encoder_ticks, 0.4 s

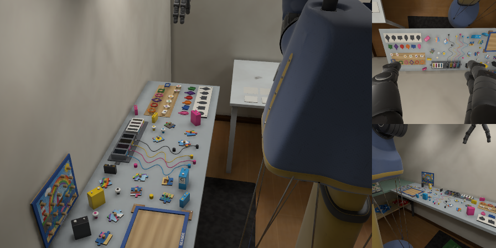R joints -3 128 6 112 -74 37 34, 547 -584 1432, 1 2 -100, 5 100 2, 152, tips 0 -92 177, 15 90 178, -15 90 178. Torso joints 876. Base. Camera 265 1012 1842, 14 -84 -53, -99 -17 1
2019,3509,2112,3327,1205,2466,2433,152,0,-92,177,15,90,178,-15,90,178,876,0,0,2048

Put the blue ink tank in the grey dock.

2054,3483,2072,3337,1203,2448,2453,152,0,-92,177,15,90,178,-15,90,178,877,0,0,2048
